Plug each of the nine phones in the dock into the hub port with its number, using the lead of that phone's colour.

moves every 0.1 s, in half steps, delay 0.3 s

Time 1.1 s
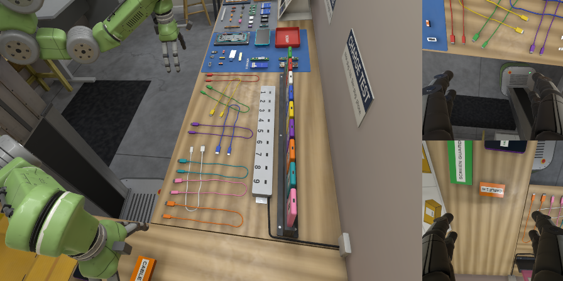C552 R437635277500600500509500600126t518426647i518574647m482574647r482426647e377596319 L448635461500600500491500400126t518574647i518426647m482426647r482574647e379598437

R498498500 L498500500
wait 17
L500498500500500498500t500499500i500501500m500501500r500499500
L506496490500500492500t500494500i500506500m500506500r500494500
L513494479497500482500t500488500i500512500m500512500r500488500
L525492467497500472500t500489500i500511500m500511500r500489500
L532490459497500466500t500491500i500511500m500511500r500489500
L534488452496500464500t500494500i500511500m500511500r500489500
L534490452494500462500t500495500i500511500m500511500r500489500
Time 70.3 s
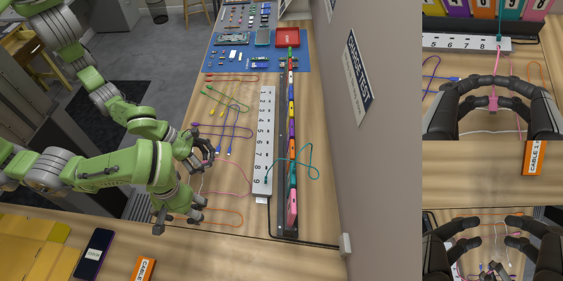C552 R461652307500600500402500519036t518474631i518526630m482526630r482474630e391615324 L479664355568572488484499401000t518507631i518495632m482488630r482515630e385641416

L556492510492500462500
L558498507492500462500
L562504507492500462500
L568514505494500462500
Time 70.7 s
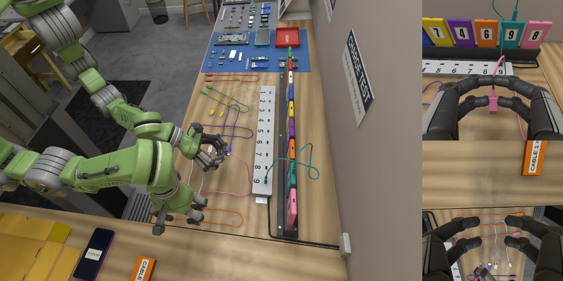C552 R461652307500600500402500519036t518474631i518526630m482526630r482474630e391615324 L491660356585551485483500402000t518507631i518495632m482488630r482515630e384645418

L574520503494500464500
L580532499493500468500
L580540495495502474500m500532473
L564536491497502484500
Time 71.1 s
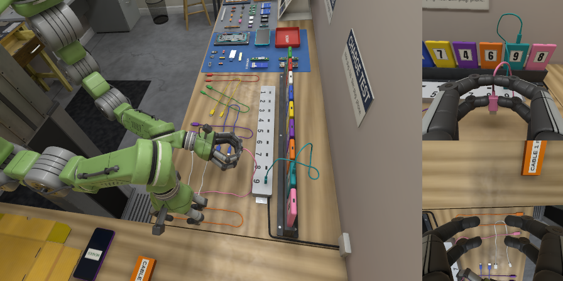C552 R461652307500600500402500519036t518474631i518526630m482526630r482474630e391615324 L505660358595526484483500401000t518507631i518496632m482488630r482515630e386650417

L544526494498500490500
L522514499
L506504500
hold
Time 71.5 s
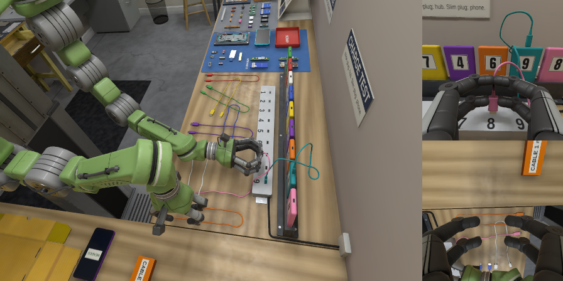C552 R461652307500600500402500519036t518474631i518526630m482526630r482474630e390615324 L520667357598508482482501402000t518507631i518496632m482488630r482515630e397652412

hold
hold
L508506504
L514514505
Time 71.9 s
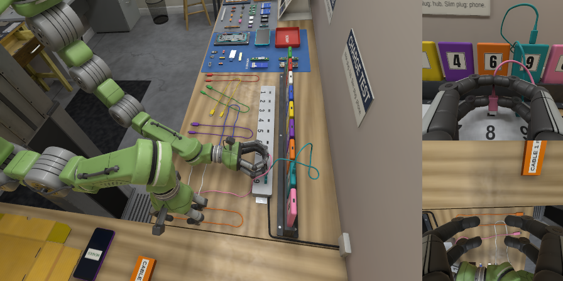C552 R461652307500600500402500519036t518474631i518526630m482526630r482474630e390615324 L524669356598505482482500402000t518507631i518496632m482488630r482515630e400652410

L510516506
L502512504500500498500
L498512502
L494512502
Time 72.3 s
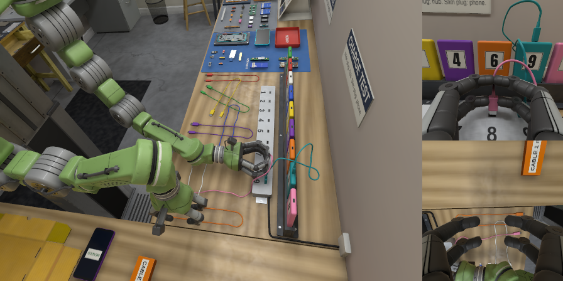C552 R461652307500600500402500519036t518474631i518526630m482526630r482474630e390615324 L525670356598505482482500402000t518507631i518496632m482488630r482515630e401652410

L492518504
L492526504
L492530504r500468474
L492534504
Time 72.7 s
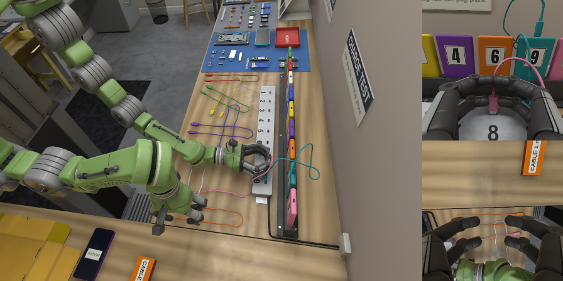C552 R461652307500600500402500519036t518474631i518526630m482526630r482474630e390615324 L526673356598504482482500402000t518507631i518496632m482488630r482515630e402652409

L494526504i500533466r500469475
Lm500530475r500469476
hold
hold
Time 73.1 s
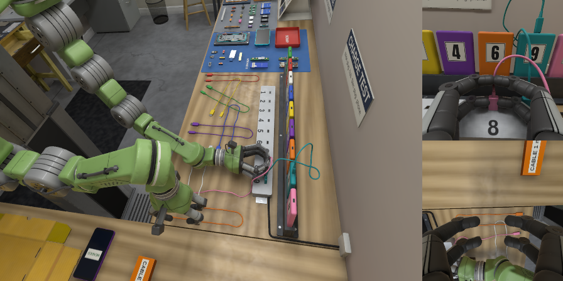C552 R461652307500600500402500519036t518474631i518526630m482526630r482474630e391615324 L526675356598503482482500402000t518507631i518496632m482489629r482514629e403652409

L494516504t500479482i500530471m500528479r500472480
L494510504t500492491i500514486m500515490r500484491
L494506504t500508499i500492497m500497500r500500499
L494502504t500503499i500494499m500500501r500497501
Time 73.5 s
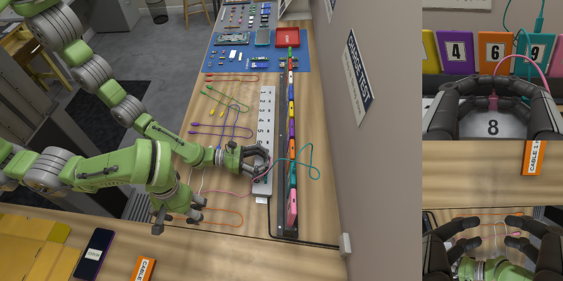C552 R461652307500600500402500519036t518474631i518526630m482526630r482474630e391615324 L526675356598503482482500402000t518507631i518496632m482489629r482514629e403652409

L496500504t500509501i500487501m500495502r500502502
L494494504t500511501i500485502m500489501r500507501
L482490507t500515501i500483500m500482500r500515500
L468488507t500516502i500483502m500482501r500519501
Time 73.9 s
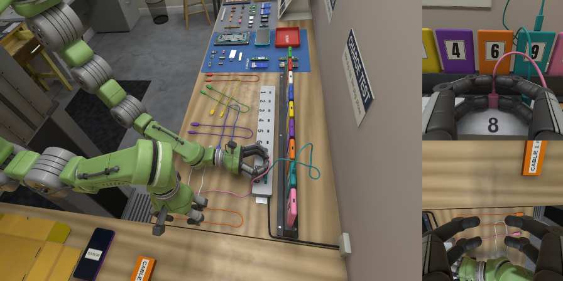C552 R461652307500600500402500519036t518474631i518526630m482526630r482474630e391615324 L525675356598505482482500402003t518511630i518492629m482487630r482516630e402652409

L456486508500500502500t500515507i500482509m500483509r500518509
L448480510500500506500t500513509i500486510m500489510r500512510
L446466512503500514500t500507507i500492507r500505507
L447452514505500524500
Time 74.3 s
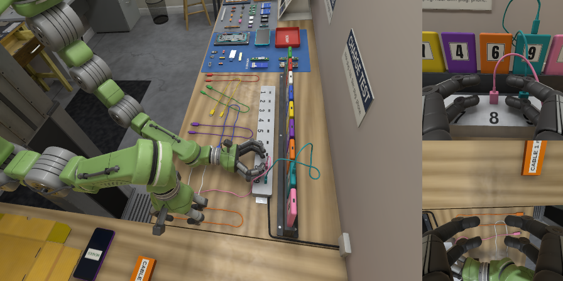C552 R461652307500600500402500519036t518474631i518526630m482526630r482474630e390615324 L521674358598505482482500402043t518530632i518471632m482469632r482532632e398654411

L450442510505500532500
L452442508508500536500
L456448504508500538500
L458460500508498538500
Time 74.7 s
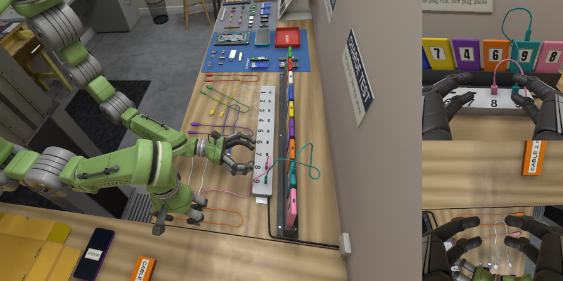C552 R461652307500600500402500519036t518474631i518526630m482526630r482474630e391615324 L510667360597518483483500402064t518539641i518460641m482460641r482540641e389653417

L460470496506498538500
L464484492506498538500
L467498487506496538500
L469508483506494538500t500498498i500503496m500503496r500497496
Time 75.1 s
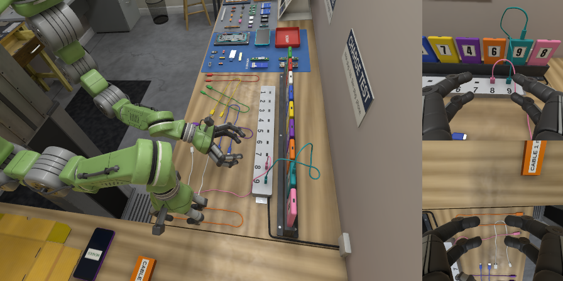C552 R461652307500600500402500519036t518474631i518526630m482526630r482474630e391615324 L500657360589544485483500401064t518539641i518460641m482460641r482540641e386646418

L469514479506494538500t500494493i500509490m500508490r500491490
L471518479506494538500t500489490i500512491m500512491r500488491
L473520479506494538500t500491492i500511494m500511494r500489494
L473520479506494538500t500494496i500510498m500510498r500490498
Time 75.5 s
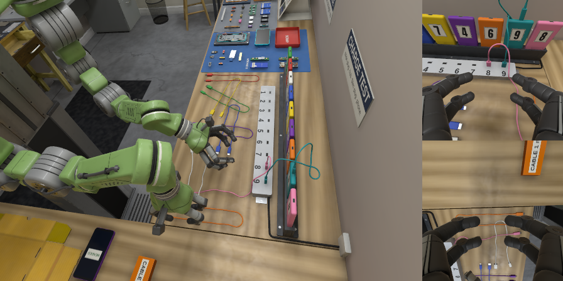C552 R461652307500600500402500519036t518474631i518526630m482526630r482474630e391615324 L494658358576564488485499401062t518539641i518461640m482461640r482539640e390640414

L471520477504494538500t500497499i500511499m500510499r500489499
L471520477504494538500t500497500i500505500m500505500r500495500
L473520479504496536500t500494500i500505500m500505500r500495500
L475518481503496534500t500494500i500504500m500504500r500496500
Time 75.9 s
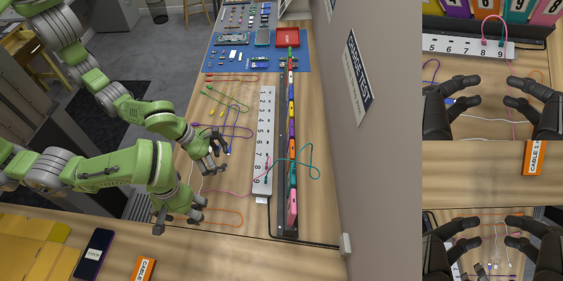C552 R461652307500600500402500519036t518474631i518526630m482526630r482474630e391615324 L488663353556582494490499401037t518528631i518474631m482475631r482525631e397633407

L479514485503496528500
L486510491503496520500t500496500
L490504496500498510500t500496500
Lt500500499i500501500m500501500r500499500
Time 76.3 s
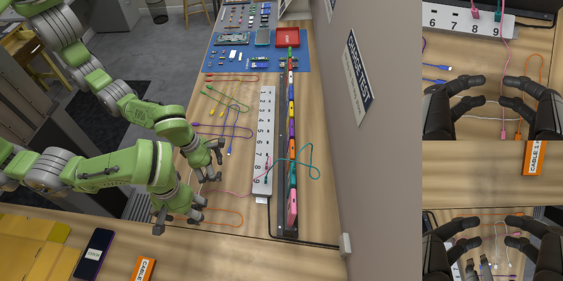C552 R461652307500600500402500519036t518474631i518526630m482526630r482474630e390615324 L481668348531595498494500400022t518521631i518483631m482483631r482517631e405627400

Lt500497498i500506497m500507497r500494497
Lt500498500i500500501m500501500r500501500
L500500502i500499501m500499501r500502501
Li500497501
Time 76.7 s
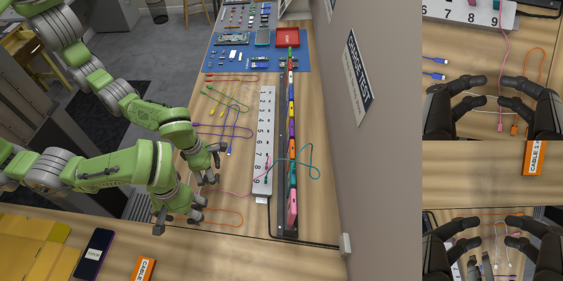C552 R461652307500600500402500519036t518474631i518526630m482526630r482474630e390615324 L479669346524597499495500400018t518518630i518484631m482484631r482515630e408624398

B500497500
L498498502m500499500 B500488500
B500481500
B500482500
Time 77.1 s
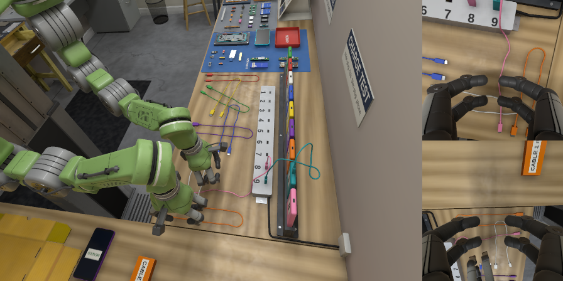C552 R461652307500600500402500519036t518474631i518526630m482526630r482474630e390615324 L480669347525597499495500400015t518516630i518485631m482485631r482516631e408624398

hold
hold
hold
R501496514 L501514514 B500500500
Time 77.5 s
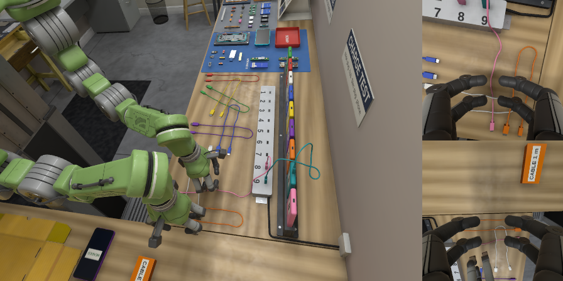C552 R460652302500600500402500519036t518474631i518526630m482526630r482474630e389615318 L479669341525597499495500400016t518516630i518484631m482484631r482516631e407624392

L498532504
L496548498
L496554498
L496550504498500500500
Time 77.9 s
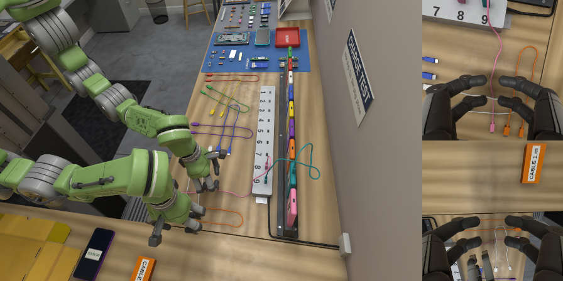C552 R460652302500600500402500519036t518474631i518526630m482526630r482474630e389615317 L479671341524597498495500400016t518516630i518484631m482484631r482516631e406625392

L498536508
R498496506 L498518506
hold
hold
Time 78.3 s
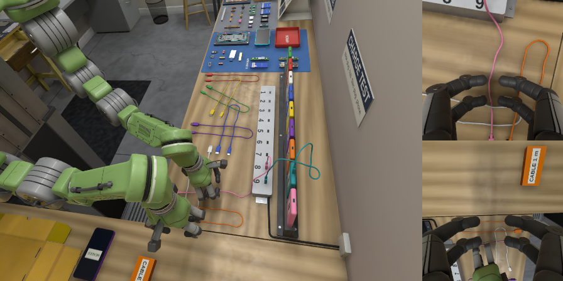C552 R460652300500600500402500519036t518474631i518526630m482526630r482474630e389615317 L478681340524597499495500400016t518516630i518484631m482484631r482516631e405630392

hold
hold
hold
hold
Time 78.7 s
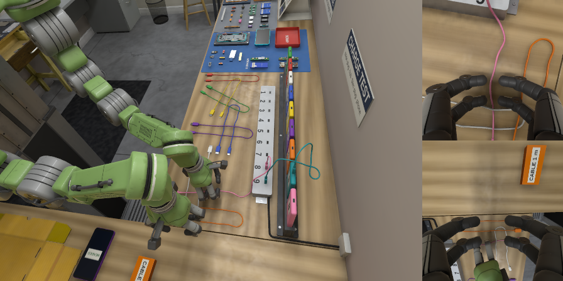C552 R460652301500600500402500519036t518474631i518526630m482526630r482474630e389615317 L478683341524597498495499400016t518516630i518484631m482484631r482516631e405631393

hold
hold
R498498502 L498512506500494500500
L498526510502490500500
L498532510502492500500
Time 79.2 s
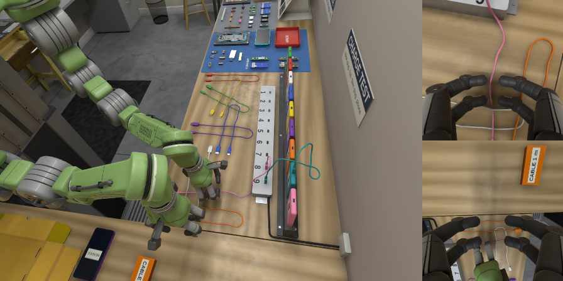C552 R460652301500600500402500519036t518474631i518526630m482526630r482474630e389615317 L478683341524597498495499400016t518516630i518484631m482484631r482516631e405631393

R498498502 L500528504500496498500t500497500i500503500m500503500r500497500
L498520502t500495500i500505500m500505500r500495500
Li500505500m500505500r500495500
Lt500496500i500505500m500505500r500495500
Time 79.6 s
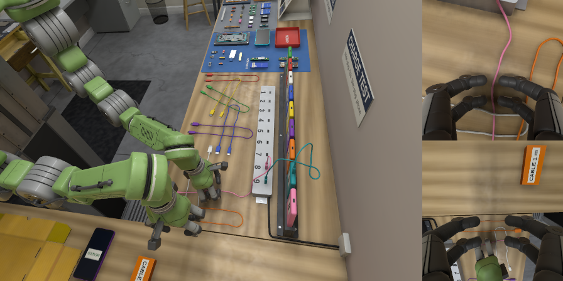C552 R460652301500600500402500519036t518474631i518526630m482526630r482474630e389615317 L478687342524597500499500400016t518516630i518484631m482484631r482516631e405632393

L498504504t500497500i500505500m500505500r500495500
Lt500497500i500505500m500505500r500495500
Lt500496500i500505500m500504501r500496501
Lt500496500i500505500m500504501r500496501
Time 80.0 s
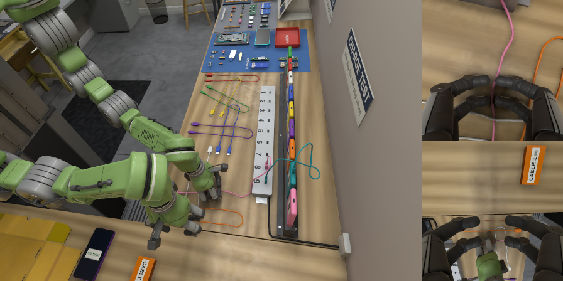C552 R460652301500600500402500519036t518474631i518526630m482526630r482474630e389615317 L478690342525597500500500400007t518511630i518488631m482489630r482511630e405633393

Lt500496500i500505500m500505500r500495500
Lt500495499i500506499m500506499r500494499
Lt500495499m500501499r500499499
Lt500494499
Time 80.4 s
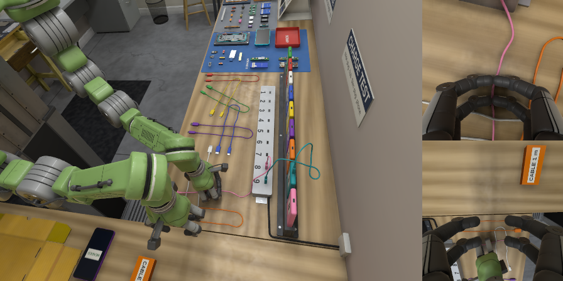C552 R460652301500600500402500519036t518474631i518526630m482526630r482474630e389615317 L478690342525597500500500400000t518507631i518494631m482492631r482507631e405633393

Lt500497497i500506496m500505497r500495497
Lt500495495i500510493m500508496r500492496
Lt500493494i500513491m500512494r500488494
hold
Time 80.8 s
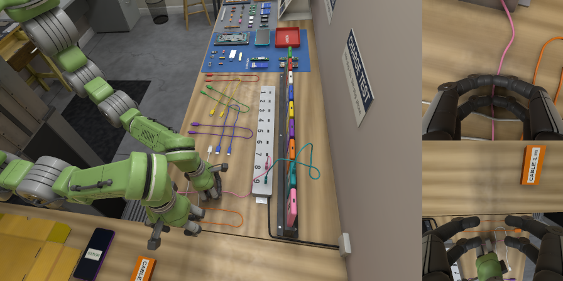C552 R460652301500600500402500519036t518474631i518526630m482526630r482474630e389615317 L478690342525597500500500400000t518506633i518494633m482493631r482507631e405633393

hold
Rt500503500i500497500m500498500r500503500 L496482502
Rt500504499i500497499m500497499r500503499 L494458502
Rt500509497i500489496m500489496r500511496 L492432502500502496500
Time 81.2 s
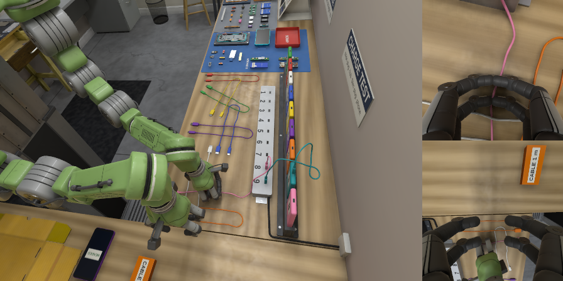C552 R460652301500600500402500519036t518474631i518526630m482526630r482474630e389615317 L478690342525597500500500400000t518505631i518495632m482493630r482506630e405633393

Rt500499500i500499500m500500501r500501500 L486420505500502494500
Rt500504498i500492497m500492497r500508497 L484414509500504494500
Rt500497501i500503502m500503502r500497502 L484414511500506494500
Rt500498502i500503502r500497502 L487414513500506492500
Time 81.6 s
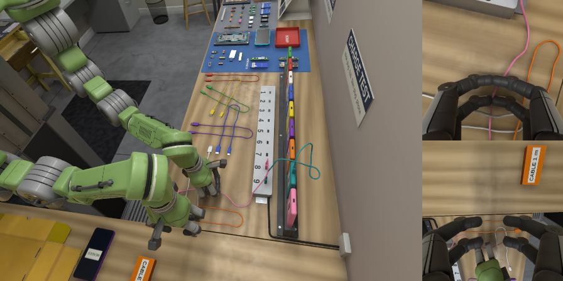C552 R460652300500600500402500519026t518479629i518522629m482522629r482479629e389615317 L478682342526597500500500400000t518505631i518495632m482494631r482506631e404631394

Rt500497502 L491416512500506490500
L508418508500508490500
R498498502500498498500 L528424499500508490500
R498496508498492492500 L546432490500506490500
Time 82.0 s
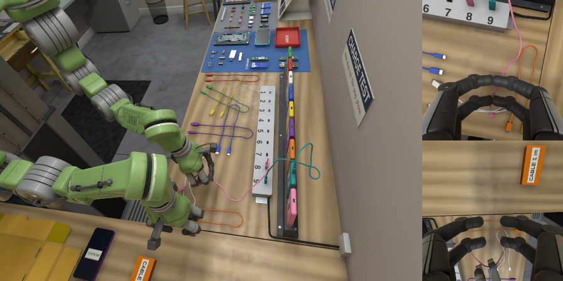C552 R460652301500600500402500519025t518479630i518520630m482521629r482480630e389615317 L475664344531595498496499400000t518505631i518495632m482493631r482506631e401627395

R501496516493482486500 L555442484500506490500
R503494524489470478500 L561446481500506492500
R503492530485460471500 L563448481500506492500
R501492534481452469500 L563448481498506490500
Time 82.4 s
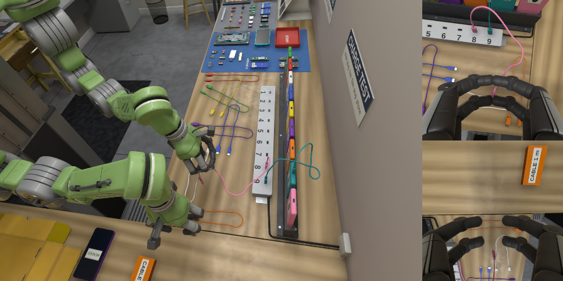C552 R460652301502600500401502516028t518478631i518522631m482522630r482478630e388616317 L480649344538592496491499400000t518505631i518495632m482494631r482506631e403621394

R501492534479446469500 L561448479498506490500
R503492534475444471500 L561448481498506490500
R503494532471446471500 L561452481498506490500
R503494534469448471500 L551460484498506490500
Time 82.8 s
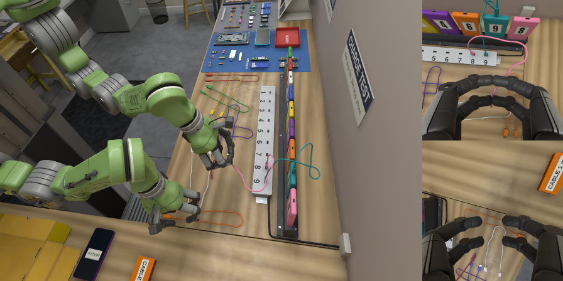C552 R462650306522597493403521488028t518478631i518522631m482522630r482478630e380625321 L494638339543590494487500401000t518505631i518495632m482494631r482506631e413613388

R505494534467448473500 L538470488
R503492532463450474500 L518484495500502496500
R503494532459452472500
R503494532457454472500
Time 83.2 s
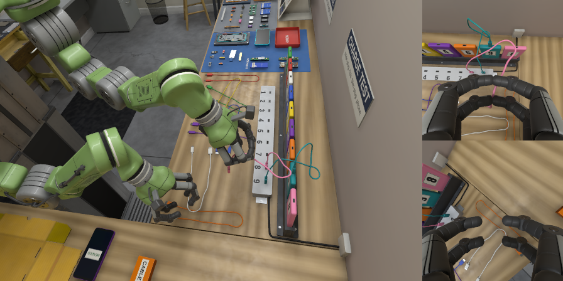C552 R463649313546588487423533446028t518478631i518522631m482522630r482478630e368633325 L507628335548587492482500402000t518505631i518495632m482494631r482506631e421605384

R505496532457456474500 L498498502
R507498534457464472500
R509500534461470470500
R511502534467478469500
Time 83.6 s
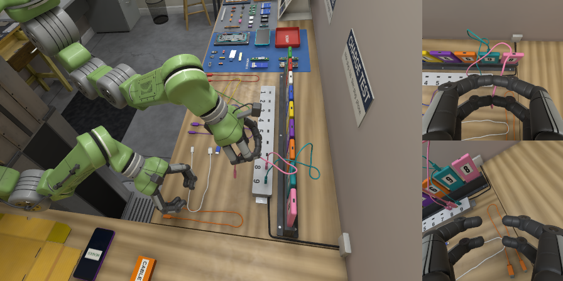C552 R465647319567572484454524415028t518478631i518522631m482522630r482478630e355640325 L510626334549587491482501402000t518505631i518495632m482494631r482506631e423603383

R511504534475486467500
R513508533482492463500
R515510533488498462500
R516510535490500462500
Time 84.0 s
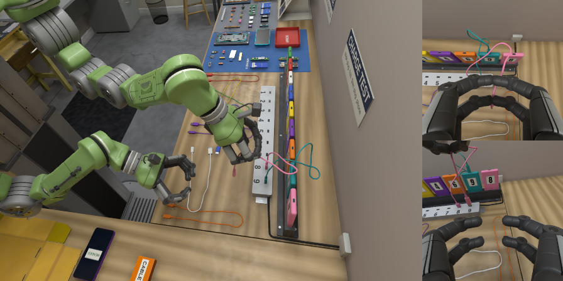C552 R467647325582555484476507403028t518478631i518522631m482522630r482478630e345644324 L510626334549587491482500402000t518505631i518495632m482494631r482506631e423603383

R516512537492500462500
R516512535492498462500
R515512533495498466500
R513508527495500472500
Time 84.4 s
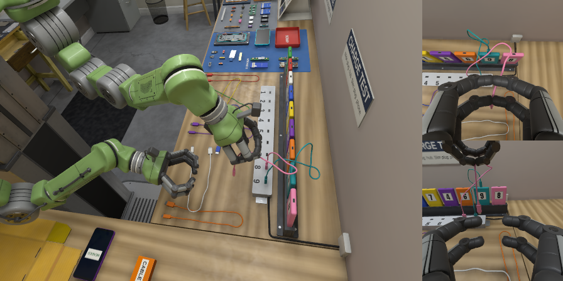C552 R471648332594530482481500402028t518478631i518522631m482522630r482478630e341649321 L510626334549587491482500402000t518505631i518495632m482494631r482506631e423603383

R509506520497500480500
R503502512499500488500
R500500504500500496500
R498498500
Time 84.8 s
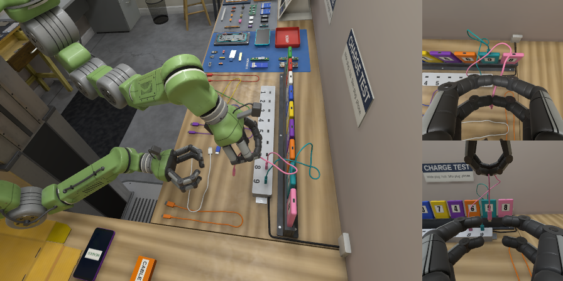C552 R475650340598502482482500402028t518478631i518522631m482522630r482478630e343654320 L510626334549587491482500402000t518505631i518495632m482494631r482506631e423603383

hold
hold
hold
hold
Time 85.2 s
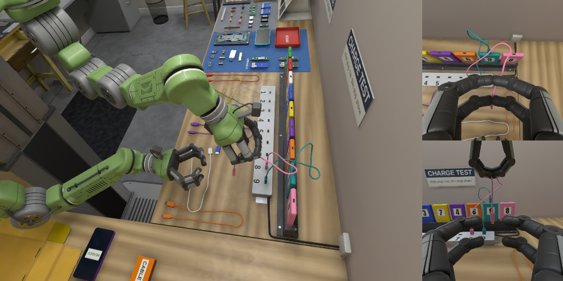C552 R475650341598497482482500402028t518478631i518522631m482522630r482478631e344655321 L510626334549587491482500402000t518505631i518495632m482494631r482506631e423603383

hold
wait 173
R520496495500494504500t500502500i500498500m500499500r500501500
R544492488500488508500t500503499i500498499m500498499r500502499
R557488485502484510500t500506498i500493497m500493498r500507497
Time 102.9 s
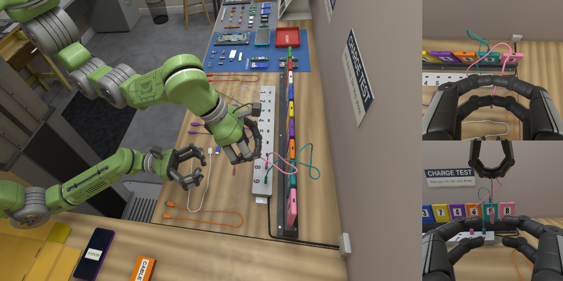C552 R475650341598498482482500402028t518478631i518522631m482522630r482478630e344655321 L510626334549587491482500402000t518505631i518495632m482494631r482506631e423603383

R559488485503484512500t500501500i500498500m500499500r500502500
R554490488t500503499i500494498m500495498r500505498
R544494494500496504500t500498502i500503502m500502502r500497502
R536498498t500498501
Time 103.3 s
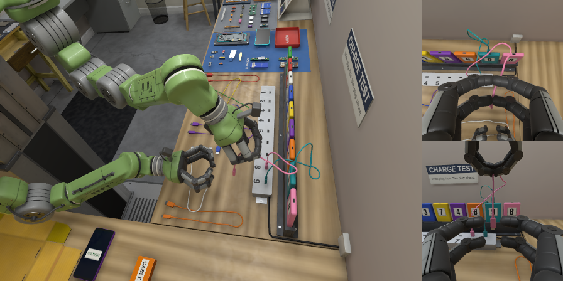C552 R485649339599503490490501400020t518482629i518518629m482519629r482482629e348654323 L510626334549587491482500402000t518505631i518495632m482494631r482506631e423603383

R528498499500498500500m500503502
R514500499
hold
hold
